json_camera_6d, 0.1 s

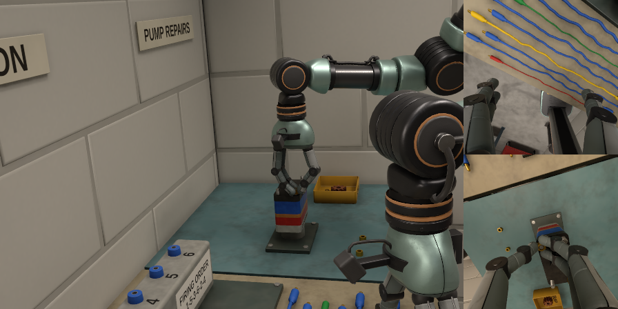R 134 68 1170, 8 96 26, -89 -5 46, 0, tips 0 -12 145, 12 5 146, -12 6 146. L 187 205 559, 8 96 26, -18 -24 95, 126, tips 0 75 145, 12 -74 147, -12 -74 147. Base. Camera 521, -8 -96 -26
{"right": {"position": [0.134, 0.068, 1.170], "rotation": [-0.453, 0.269, -0.850, -0.887, -0.046, 0.459], "gripper": 0.000, "thumb": [0.000, -0.012, 0.145], "index": [0.012, 0.005, 0.146], "middle": [-0.012, 0.006, 0.146]}, "left": {"position": [0.187, 0.205, 0.559], "rotation": [-0.980, 0.124, -0.153, -0.180, -0.241, 0.954], "gripper": 0.126, "thumb": [0.000, 0.075, 0.145], "index": [0.012, -0.074, 0.147], "middle": [-0.012, -0.074, 0.147]}, "base": [0.000, 0.000, 0.000]}

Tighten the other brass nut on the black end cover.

{"right": {"position": [0.134, 0.068, 1.170], "rotation": [-0.827, 0.210, -0.522, -0.557, -0.177, 0.812], "gripper": 0.000, "thumb": [0.000, -0.001, 0.141], "index": [0.012, -0.002, 0.143], "middle": [-0.012, -0.001, 0.142]}, "left": {"position": [0.186, 0.205, 0.559], "rotation": [-0.980, 0.125, -0.153, -0.180, -0.241, 0.954], "gripper": 0.126, "thumb": [0.000, 0.075, 0.145], "index": [0.012, -0.074, 0.147], "middle": [-0.012, -0.074, 0.147]}, "base": [0.000, 0.000, 0.000]}
